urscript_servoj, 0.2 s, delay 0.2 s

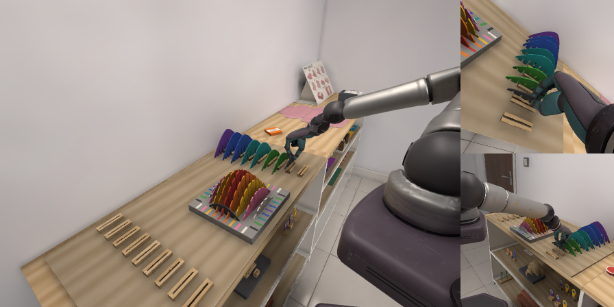R joints 86 73 72 112 -93 29 19, 506 -172 67, 5 2 -100, 98 21 6, 0, tips 15 40 124, 23 53 125, 7 53 125, -10 41 58, -21 40 53. Torso joints 664. Base. Camera 14 503 524, 71 -52 -48, -61 -79 -5
servoj([1.4942, 1.2769, 1.2628, 1.9565, -1.6171, 0.4976, 0.3236])
rq_move(255)
set_thumb([0.015, 0.040, 0.124])
set_index([0.023, 0.053, 0.125])
set_middle([0.007, 0.053, 0.125])
set_ring([-0.010, 0.041, 0.058])
set_little([-0.021, 0.040, 0.053])
set_torso([0.664])
set_base([0.000, 0.000, 0.0000])

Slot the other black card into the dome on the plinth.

servoj([1.3497, 1.1483, 1.2957, 2.0575, -1.8669, 0.7334, 1.0277])
set_thumb([0.017, 0.055, 0.118])
set_index([0.021, 0.045, 0.122])
set_middle([0.006, 0.046, 0.121])
set_ring([-0.011, 0.042, 0.056])
set_little([-0.021, 0.041, 0.052])
